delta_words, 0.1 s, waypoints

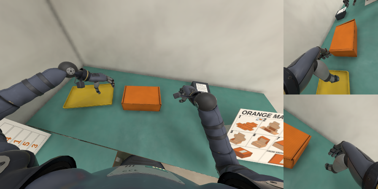R 242 471 351, -4 97 22, 19 -21 96, 32, tips 15 23 125, 21 70 126, 4 70 125, -13 70 122, -27 72 109. L -231 458 408, 5 100 3, -83 6 -55, 80, tips 15 0 124, 21 -94 126, 4 -94 126, -13 -95 122, -28 -96 107. Base. Head 5 52. Camera 630, 0 78 62, 100 0 0

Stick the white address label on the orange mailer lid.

R right 36 down 9 away 10 tipaway 4 cw 7 tipright 4 close 2t500499500i500498500m500499500r500498499l500498500 L left 4 up 1 away 3 cw 1 open 1t500500500i500500500m500500500r500500500l500500500 B500500500 E501500
